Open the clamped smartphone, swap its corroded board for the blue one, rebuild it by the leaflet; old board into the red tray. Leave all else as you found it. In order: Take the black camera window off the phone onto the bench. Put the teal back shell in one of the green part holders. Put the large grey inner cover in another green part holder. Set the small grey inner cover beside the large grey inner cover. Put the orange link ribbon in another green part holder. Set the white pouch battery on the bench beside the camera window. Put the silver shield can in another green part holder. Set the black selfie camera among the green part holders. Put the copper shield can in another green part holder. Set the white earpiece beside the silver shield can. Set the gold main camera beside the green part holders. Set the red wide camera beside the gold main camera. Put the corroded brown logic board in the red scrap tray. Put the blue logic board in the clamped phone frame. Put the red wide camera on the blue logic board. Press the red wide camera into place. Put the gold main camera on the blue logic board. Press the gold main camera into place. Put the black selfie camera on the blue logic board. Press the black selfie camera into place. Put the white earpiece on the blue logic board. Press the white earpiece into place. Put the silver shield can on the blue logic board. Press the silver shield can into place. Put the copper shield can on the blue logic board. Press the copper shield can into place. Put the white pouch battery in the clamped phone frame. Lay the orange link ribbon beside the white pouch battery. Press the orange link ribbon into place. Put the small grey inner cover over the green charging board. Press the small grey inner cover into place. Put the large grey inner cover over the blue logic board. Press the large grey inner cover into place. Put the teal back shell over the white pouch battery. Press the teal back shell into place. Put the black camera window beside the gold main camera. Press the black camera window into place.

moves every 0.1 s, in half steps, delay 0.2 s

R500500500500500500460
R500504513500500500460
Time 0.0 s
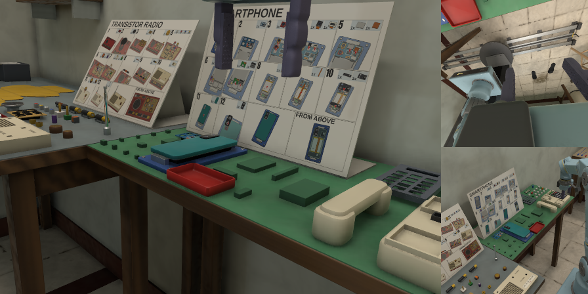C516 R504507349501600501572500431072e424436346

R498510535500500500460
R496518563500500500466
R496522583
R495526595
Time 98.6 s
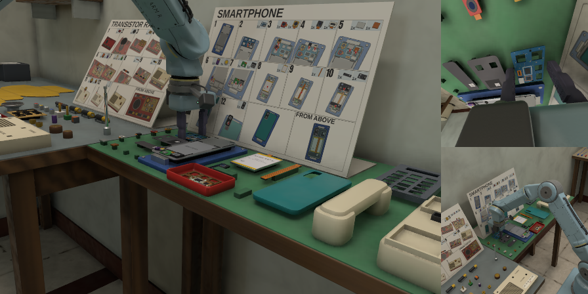C516 R483554449501600501569499572049e449462386

R500498500500500500495
hold
hold
R500500500500500500495
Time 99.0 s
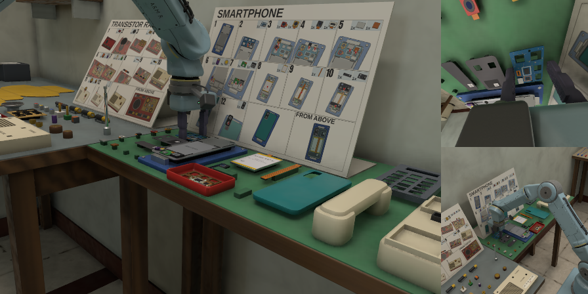C516 R484553449500600501569499572044e449462386

hold
hold
R500500500500500500490
hold
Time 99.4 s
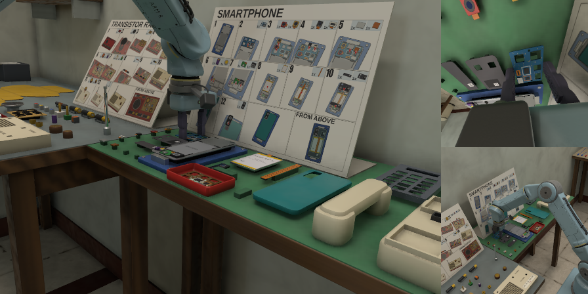C516 R484553449500600501569499572043e449462386

hold
hold
hold
R500494500
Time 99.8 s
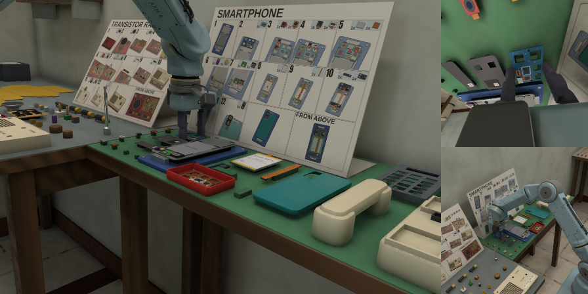C516 R484553449500600501569499572043e449462386

R499484498
R504470491
R516462478
R533466454
R547474433
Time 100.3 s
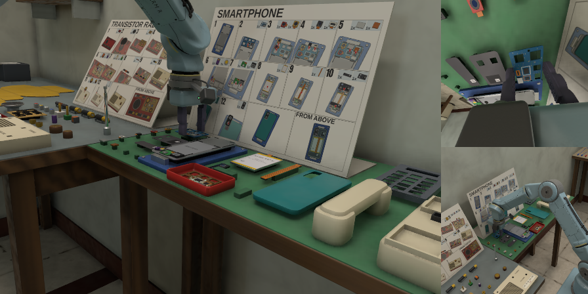C516 R484549448501600501569499572043e448459383

R550488427
R544498437
R529508456498500501500
R519516475
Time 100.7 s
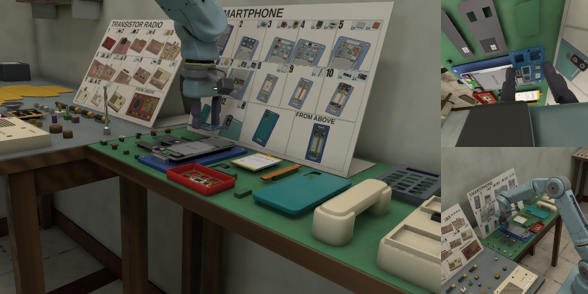C516 R494544434501600501569499572043e450457374

R508520489
R503518496
R500510500
R500506500
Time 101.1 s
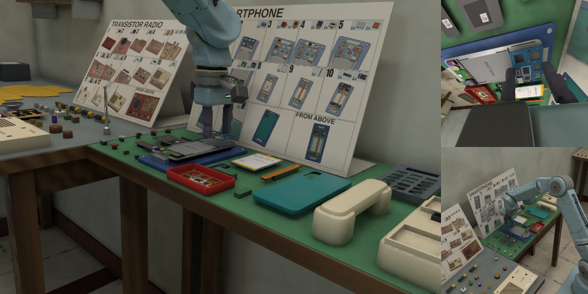C516 R498548429500600500569500572043e452458373

hold
hold
hold
R498502501
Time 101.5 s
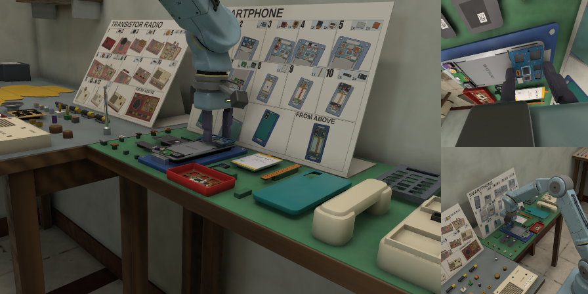C516 R498549429500600500569500572043e452459373

R499506503
R499508503
R500506500
hold
R500502500
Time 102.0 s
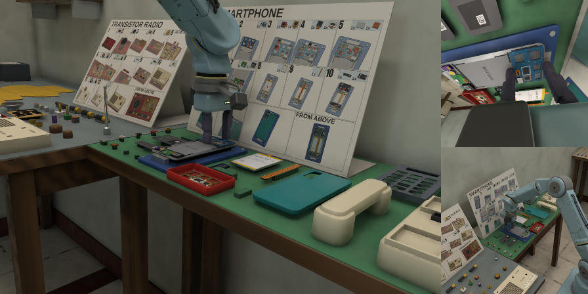C516 R498550429500600500569499572043e453459373

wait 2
R500502500500500500510
hold
R500502500500500500505
hold
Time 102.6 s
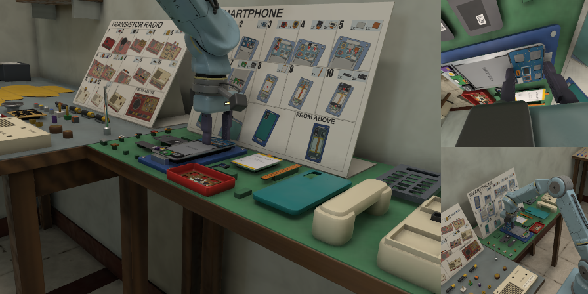C516 R498550429501600501569499572051e453459373

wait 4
R498500501
R497498499
R497492499
R498486501
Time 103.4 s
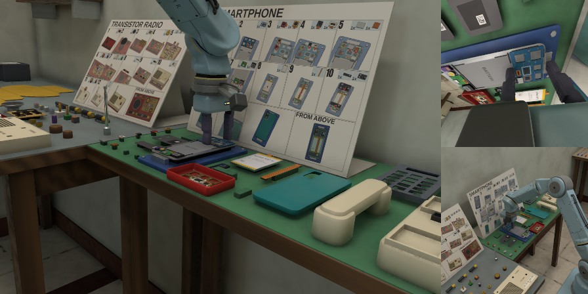C516 R497550429501600501569499572048e453459373

R488482511
R474480524500500500469
R454486542
R441494555
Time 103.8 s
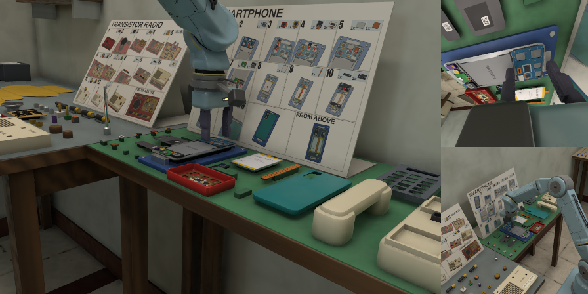C516 R495547431501600501569499572048e450457374

R429498563500498500500
R426500565
R428500566
R432502564
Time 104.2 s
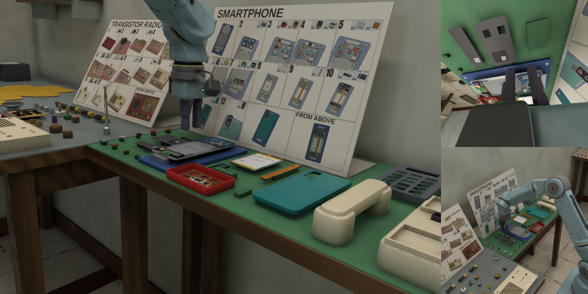C516 R481546443500600501569499572017e444455381

R439510556
R450518546
R468524530
R484526513e508512512
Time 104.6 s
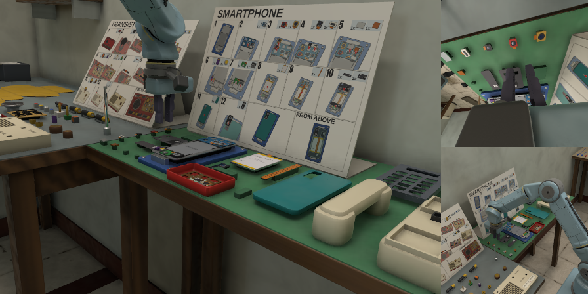C516 R467547456500600501569499572017e440457390

R495518503
hold
hold
hold
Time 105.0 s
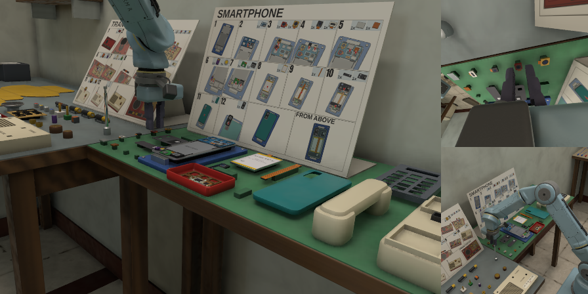C516 R464551459500600501569499572017e441458391

R502504499500498500500
R502508499
R502510499500498500500
R500508500
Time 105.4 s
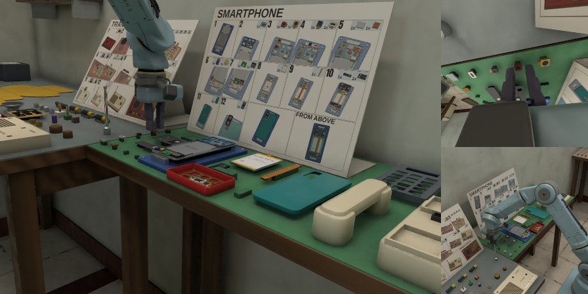C516 R464552459500600501568499573017e441459392

hold
R500502500
R502500499500500500496
hold
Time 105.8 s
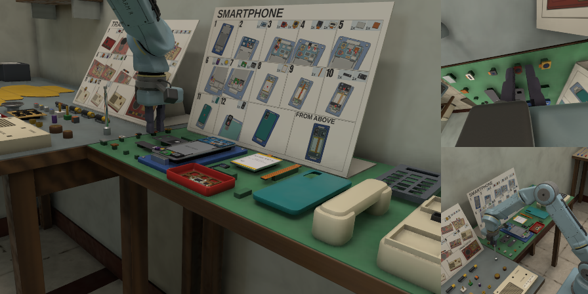C516 R464553459500600501568499573017e442459392

R500500500
hold
R500500500500500500496
hold
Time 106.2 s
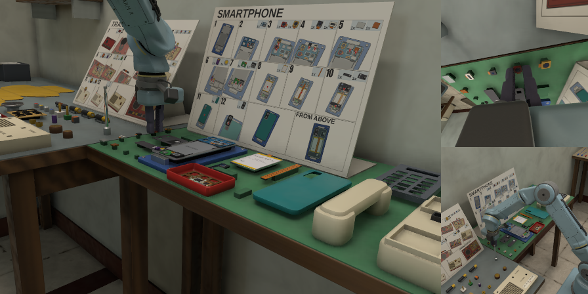C516 R464553459500600501568499573013e442459392

hold
hold
R500494500500500500497
R502484499
R510470493
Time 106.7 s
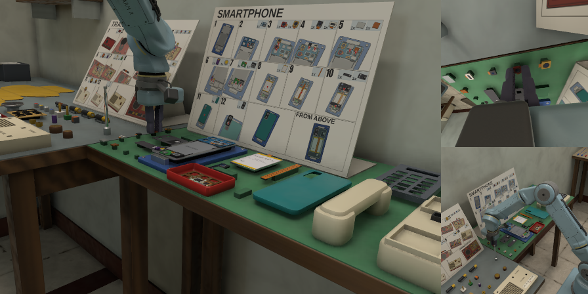C516 R464553458500600501568499573011e442459392

R524462481
R549468459500502500500
R571478441
R584488432
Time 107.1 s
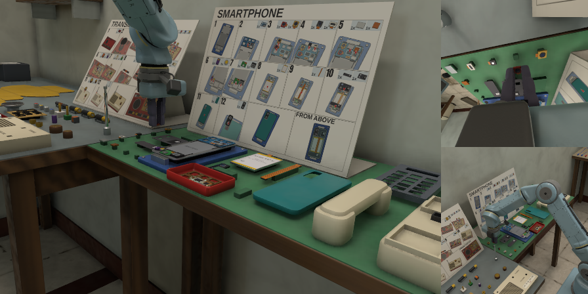C516 R468546456500600501568499573011e442456387

R584492432
R577498436500502500500
R566502444
R547510460
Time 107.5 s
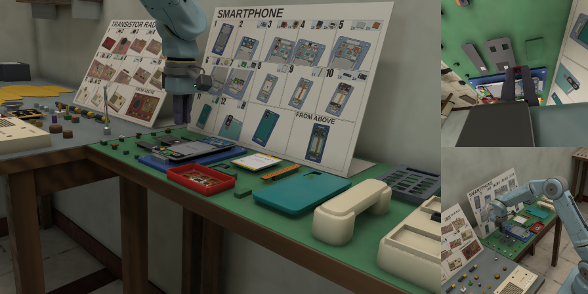C516 R486544441500600501569499573011e448456378

R528518476
R513520491
R504518495
R500512500
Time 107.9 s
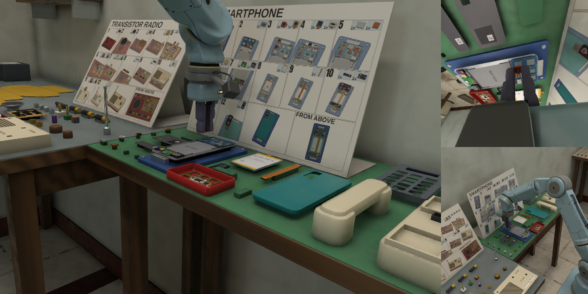C516 R495547434500600501569499572011e451458375

R498506501
hold
hold
hold
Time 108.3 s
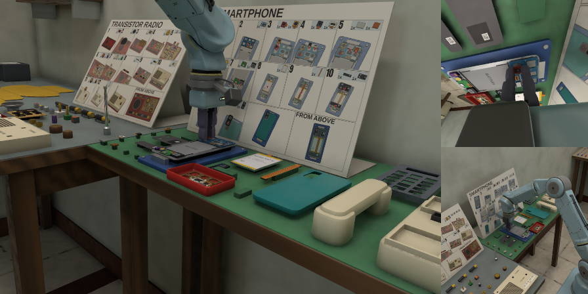C516 R495549434501600501569499572011e452459375

R500504500
R500506500
R500506500
hold
hold
